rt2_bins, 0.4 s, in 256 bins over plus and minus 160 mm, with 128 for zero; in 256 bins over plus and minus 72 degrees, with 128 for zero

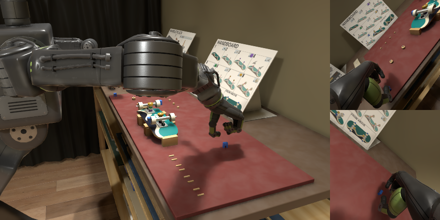R 550 -215 51, -1 1 -100, 100 6 -1, 12, tips 17 28 107, 17 66 108, 7 44 74, -10 40 66, -22 39 59. L 328 401 58, 0 -1 -100, -95 31 0, 12, tips 17 -28 107, 17 -66 108, 6 -44 74, -10 -40 66, -22 -39 60. Base. Camera 136 -851 425, 31 88 -36, 94 -34 -1

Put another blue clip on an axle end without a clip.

0 129 127 125 128 128 127 222 128 128 128 128 128 128 128 128 128 128 128 128 128 128 128 123 139 119 128 128 132 224 128 128 128 128 128 128 128 128 128 128 128 128 128 128 128 128 128 128
